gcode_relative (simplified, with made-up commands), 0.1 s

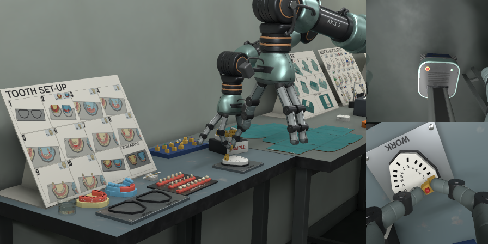R 257 -369 893, 0 0 -100, 100 1 0, 52, tips 0 -12 144, 12 12 144, -12 102 129. L 572 145 1061, 0 0 -100, 0 -100 0, 126, tips 0 75 145, 12 -74 147, -12 -74 147. Base. Camera 1363 995 1293, -56 -81 -19, -83 56 2

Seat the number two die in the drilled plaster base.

T1 G91 G1 X0.0 Y1.0 Z-2.7 A0.0 B0.0 C0.0 S48.5
